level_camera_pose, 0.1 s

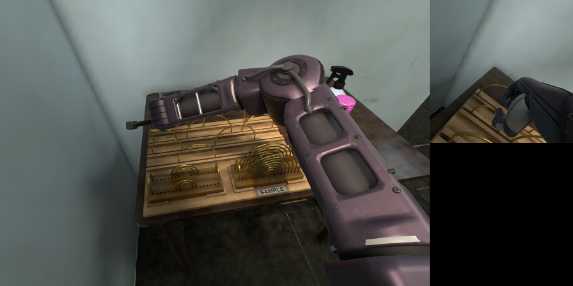R -165 419 475, -15 97 18, -17 -20 96, 3, tips 15 28 90, 15 51 92, 5 36 63, -8 34 55, -17 33 50. Base. Head -12 46. Camera 1245, 0 72 70, 100 0 0
R459605369485597518483480596003t500500500i500500500m500500500r500500500l500500500 B500500500 E500500

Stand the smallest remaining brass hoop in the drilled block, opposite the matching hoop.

R459605369485597518483480596004m500501500
